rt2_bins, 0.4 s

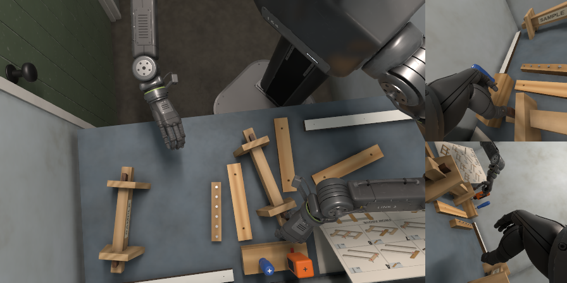R 451 -80 151, 50 50 -71, 1 81 58, 58, tips 13 4 105, 18 75 106, 4 75 105, -11 75 102, -23 75 92. L 407 297 160, 6 -6 -100, -98 -18 -4, 22, tips 12 -15 104, 13 -64 105, 5 -37 62, -8 -34 55, -18 -33 50. Base. Camera 474 100 1062, -10 -10 -99, -70 71 0

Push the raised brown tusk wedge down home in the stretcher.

0 128 128 128 128 128 128 71 128 128 128 128 128 128 128 128 128 128 128 128 128 128 128 129 128 134 128 128 128 171 128 129 128 128 128 128 128 128 128 128 128 128 128 128 128 128 128 128
